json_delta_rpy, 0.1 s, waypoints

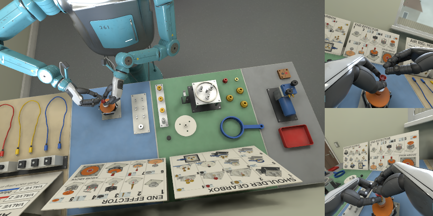R 457 -121 986, -1 82 -58, 100 1 0, 0, tips 15 42 124, 24 52 125, 7 50 125. L 462 -109 943, 26 -80 -55, -96 -27 -5, 2, tips 16 -34 124, 16 -58 126, 7 -45 63. Base. Camera 824 151 1734, -33 1 -94, 17 98 -5

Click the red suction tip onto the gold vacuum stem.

{"right": {"position": {"x": 4.2, "y": 4.0, "z": -4.1}, "rotation": {"roll": 0.1, "pitch": 0.2, "yaw": -0.9}, "thumb": {"thumb_x": 0.0, "thumb_y": 3.1, "thumb_z": -0.9}, "index": {"index_x": -0.3, "index_y": -1.2, "index_z": -0.5}, "middle": {"middle_x": -0.3, "middle_y": -1.9, "middle_z": -0.8}}, "left": {"position": {"x": 0.9, "y": 0.0, "z": -0.1}, "rotation": {"roll": 0.1, "pitch": 0.0, "yaw": 0.0}, "grip": 0.00, "thumb": {"thumb_x": 0.9, "thumb_y": -16.5, "thumb_z": -5.6}, "index": {"index_x": 3.4, "index_y": 17.8, "index_z": -6.9}, "middle": {"middle_x": 0.0, "middle_y": 0.0, "middle_z": -0.2}}, "base": {"forward": 0.1, "left": -0.1, "turn_left": 0.0}}
